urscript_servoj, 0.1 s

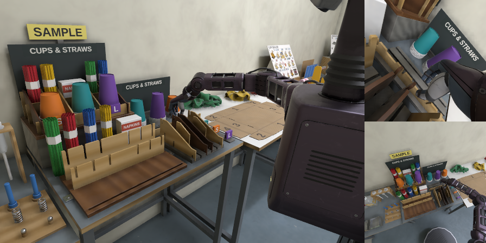R joints 85 66 -92 77 76 -47 22, 580 -415 61, 1 0 -100, 99 -10 1, 26, tips 13 20 105, 18 58 105, 3 59 105, -11 60 102, -23 61 92. Torso joints 568. Base. Camera 116 448 452, 41 -82 -39, -88 -47 5
servoj([1.4801, 1.1585, -1.5975, 1.3378, 1.3217, -0.8288, 0.3856])
rq_move(172)
set_thumb([0.013, 0.020, 0.105])
set_index([0.018, 0.058, 0.105])
set_middle([0.003, 0.059, 0.105])
set_ring([-0.011, 0.060, 0.102])
set_little([-0.023, 0.061, 0.092])
set_torso([0.568])
set_base([0.000, 0.000, 0.0000])

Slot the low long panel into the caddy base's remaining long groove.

servoj([1.4727, 1.1550, -1.5979, 1.3335, 1.3175, -0.8202, 0.3885])
set_index([0.017, 0.059, 0.105])
set_ring([-0.010, 0.060, 0.103])
set_little([-0.024, 0.060, 0.092])
set_base([0.000, 0.000, -0.0002])
